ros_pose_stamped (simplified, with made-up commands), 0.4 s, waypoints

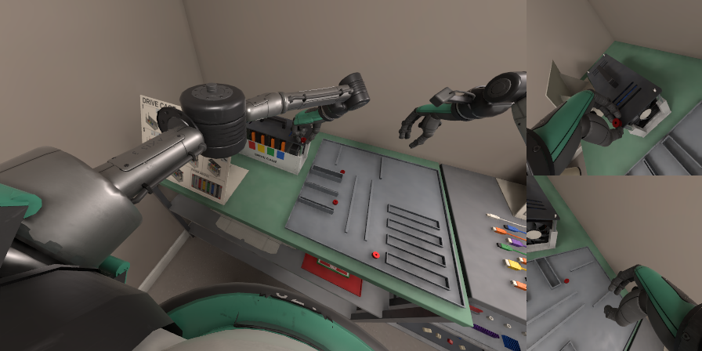R 609 -275 236, 0 -1 -100, 96 27 -1, 28, tips 15 25 124, 24 68 125, 7 68 125, -10 40 66, -21 39 60. L 593 28 185, 0 0 -100, -39 -92 0, 14, tips 15 -32 125, 24 -62 126, 6 -60 125, -10 -40 66, -22 -39 59. Base. Head 17 49. Camera 86 22 570, 61 19 -77, 28 -96 -1
right_pose: {position: {x: 0.6093, y: -0.2747, z: 0.2358}, orientation: {x: 0.605, y: 0.796, z: -0.005, w: 0.002}}
right_gripper: {position: 0.0277}
right_thumb: {thumb_x: 0.0149, thumb_y: 0.0255, thumb_z: 0.1240}
right_index: {index_x: 0.0238, index_y: 0.0680, index_z: 0.1253}
right_middle: {middle_x: 0.0066, middle_y: 0.0683, middle_z: 0.1255}
right_ring: {ring_x: -0.0098, ring_y: 0.0400, ring_z: 0.0659}
right_little: {little_x: -0.0214, little_y: 0.0388, little_z: 0.0597}
left_pose: {position: {x: 0.5934, y: 0.0280, z: 0.1847}, orientation: {x: -0.980, y: 0.199, z: 0.001, w: 0.000}}
left_gripper: {position: 0.0145}
left_thumb: {thumb_x: 0.0151, thumb_y: -0.0317, thumb_z: 0.1247}
left_index: {index_x: 0.0236, index_y: -0.0620, index_z: 0.1257}
left_middle: {middle_x: 0.0058, middle_y: -0.0604, middle_z: 0.1255}
left_ring: {ring_x: -0.0100, ring_y: -0.0401, ring_z: 0.0655}
left_little: {little_x: -0.0217, little_y: -0.0394, little_z: 0.0593}
base: {forward: 0.0000, left: 0.0000, turn_left: 0.000}
head: {pan: 0.288, tilt: 0.849}

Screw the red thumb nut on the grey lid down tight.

right_pose: {position: {x: 0.6094, y: -0.2744, z: 0.2359}, orientation: {x: 0.605, y: 0.796, z: -0.005, w: 0.002}}
right_thumb: {thumb_x: 0.0151, thumb_y: 0.0250, thumb_z: 0.1240}
right_index: {index_x: 0.0238, index_y: 0.0674, index_z: 0.1252}
right_middle: {middle_x: 0.0066, middle_y: 0.0681, middle_z: 0.1255}
right_ring: {ring_x: -0.0099, ring_y: 0.0400, ring_z: 0.0657}
right_little: {little_x: -0.0210, little_y: 0.0393, little_z: 0.0594}
left_pose: {position: {x: 0.5940, y: 0.0274, z: 0.1847}, orientation: {x: -0.865, y: 0.502, z: 0.002, w: 0.000}}
left_gripper: {position: 0.0092}
left_thumb: {thumb_x: 0.0152, thumb_y: -0.0357, thumb_z: 0.1230}
left_index: {index_x: 0.0237, index_y: -0.0573, index_z: 0.1253}
left_middle: {middle_x: 0.0063, middle_y: -0.0566, middle_z: 0.1241}
left_ring: {ring_x: -0.0100, ring_y: -0.0402, ring_z: 0.0657}
left_little: {little_x: -0.0214, little_y: -0.0394, little_z: 0.0586}
base: {forward: 0.0001, left: -0.0001, turn_left: 0.000}
head: {pan: 0.287, tilt: 0.847}
